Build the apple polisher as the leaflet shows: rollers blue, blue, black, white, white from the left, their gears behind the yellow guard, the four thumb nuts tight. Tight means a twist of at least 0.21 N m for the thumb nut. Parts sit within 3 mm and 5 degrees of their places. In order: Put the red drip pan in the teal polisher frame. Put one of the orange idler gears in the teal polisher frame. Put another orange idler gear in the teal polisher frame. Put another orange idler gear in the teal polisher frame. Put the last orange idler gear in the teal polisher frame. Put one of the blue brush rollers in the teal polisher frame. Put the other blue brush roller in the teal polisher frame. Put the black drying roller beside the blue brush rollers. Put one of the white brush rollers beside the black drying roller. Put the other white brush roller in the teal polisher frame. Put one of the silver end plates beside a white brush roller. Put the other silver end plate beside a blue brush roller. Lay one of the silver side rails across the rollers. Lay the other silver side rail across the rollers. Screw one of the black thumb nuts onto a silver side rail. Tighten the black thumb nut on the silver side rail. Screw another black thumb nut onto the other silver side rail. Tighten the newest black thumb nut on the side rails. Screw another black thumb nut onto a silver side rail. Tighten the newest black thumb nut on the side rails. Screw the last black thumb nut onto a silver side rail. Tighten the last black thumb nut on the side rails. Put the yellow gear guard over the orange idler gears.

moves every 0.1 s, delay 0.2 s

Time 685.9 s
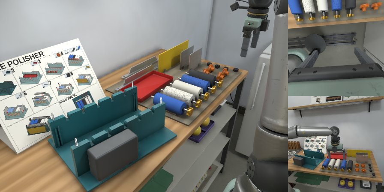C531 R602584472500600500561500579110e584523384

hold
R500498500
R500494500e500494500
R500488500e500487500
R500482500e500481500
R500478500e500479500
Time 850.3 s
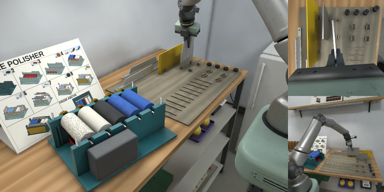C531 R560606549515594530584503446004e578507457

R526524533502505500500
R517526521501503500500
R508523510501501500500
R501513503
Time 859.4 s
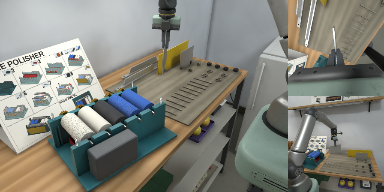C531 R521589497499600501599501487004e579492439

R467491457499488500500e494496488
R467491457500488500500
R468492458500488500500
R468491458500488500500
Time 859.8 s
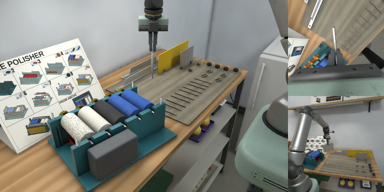C531 R507585478500600500600500505004e576490432

R468491458500488500500
R468491458500488500500
R467492458500488500500
R468492457500489500500
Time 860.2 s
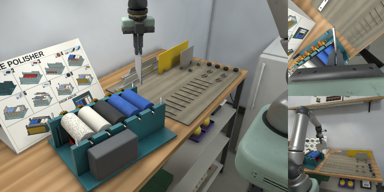C531 R493582460500600500597500523004e571490427

R468491457500489500500
R468491458500489500500
R467493458499490501500
R467493458499490501500
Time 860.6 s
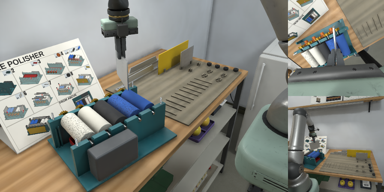C531 R479578441500600501592500540004e563493422

R468494458500490500500e477514491
R467494457500491500500e475517490
R467496457500492500500e474518487
R468497457500492501500e472520484
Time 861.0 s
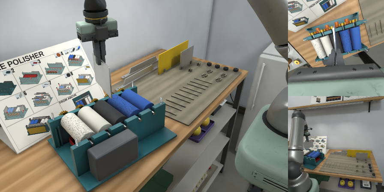C531 R464575422500600500585500553004e553499417

R467499457500493501500e471523482
R467501458500494500500
R469507460500494500500
R473513464500495501500
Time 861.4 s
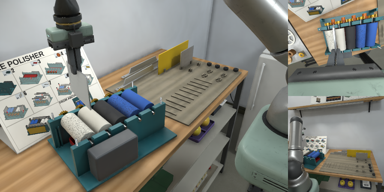C531 R450575403500600500579500562004e540510409

R483518477500497501500
R493521490
R498513498
hold
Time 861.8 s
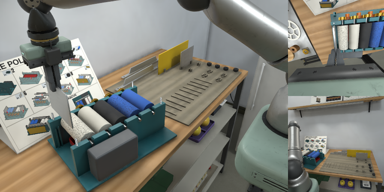C531 R442582392500600500576500565004e532519403

hold
R501500501
hold
hold
R500506500
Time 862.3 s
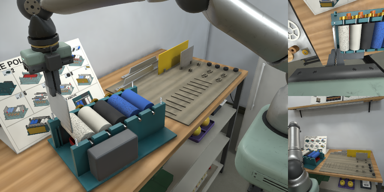C531 R442584392500600500576500565004e532519403

R501513500500500499500
R501518501
R500518500
R500515500
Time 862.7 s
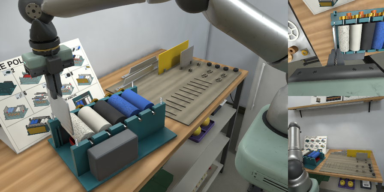C531 R442587392500600500576500565004e532520404

R500511500
R501510500
R500512500
R500513500
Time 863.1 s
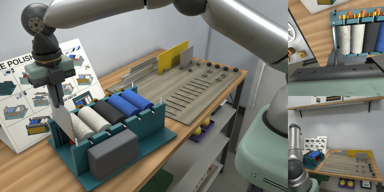C531 R443594392500600500576500565004e531522404

R500512500
R500511500
R500511500
R500516500
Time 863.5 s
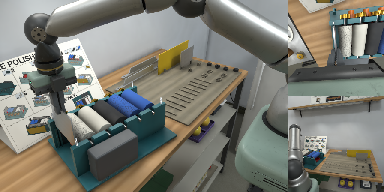C531 R442599392500600500576500565004e530523404

R500523500
R500530500
R500531500
R500525500
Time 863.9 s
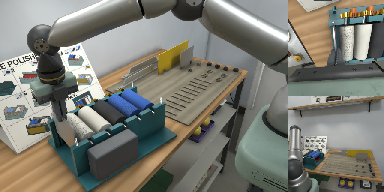C531 R442608392500600500576500565004e528526404

R500517500
R500513500
R500510500
R500505500e499503504
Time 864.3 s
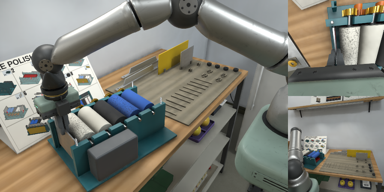C531 R442619392500600500576500565004e526530405

hold
hold
hold
hold
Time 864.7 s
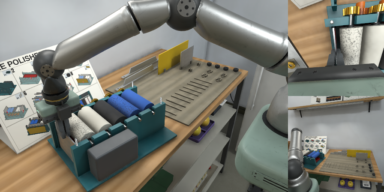C531 R442621392500600500576500565004e526531406

hold
hold
hold
hold
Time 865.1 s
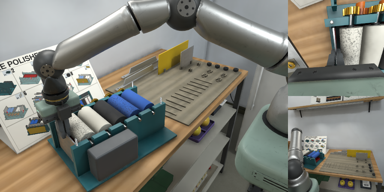C531 R442621392500600500576500565004e526531406

R500500499500500500514
R499501499500500500509
hold
hold
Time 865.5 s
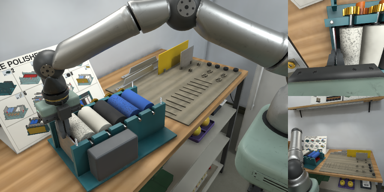C531 R442620392500600500576500565017e526531405

hold
hold
hold
hold
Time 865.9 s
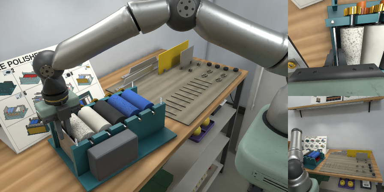C531 R442621392500600500576500565013e526531405

hold
hold
hold
R500498500
